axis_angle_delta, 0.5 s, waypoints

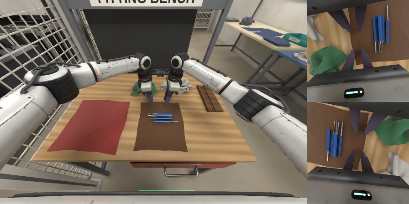R 572 -79 899, 0 14 -99, 100 1 0, 25. L 572 13 898, 0 -14 -99, -100 0 0, 26. Base. Head 0 49. Camera 148 0 1369, 66 0 -75, 0 -100 0

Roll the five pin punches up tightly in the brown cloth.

right position: 0.0 0.2 -2.3; rotation: -0.49 -0.74 -0.45 0.2
left position: 0.0 -0.2 -2.3; rotation: 0.39 -0.43 0.81 0.2
base: 0.0 0.0 0.0
head: 0.0 -0.1
